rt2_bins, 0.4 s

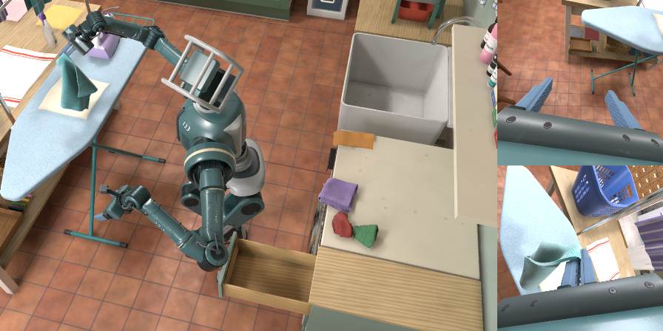R 581 -313 1218, 77 7 -64, 61 -39 69, 4. L 417 301 1049, 64 -36 -67, -50 -87 0, 90. Base. Camera 48 1270 2458, -8 -61 -79, -99 12 0

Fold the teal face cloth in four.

0 128 181 146 101 135 155 240 128 128 128 128 128 128 47 128 128 128
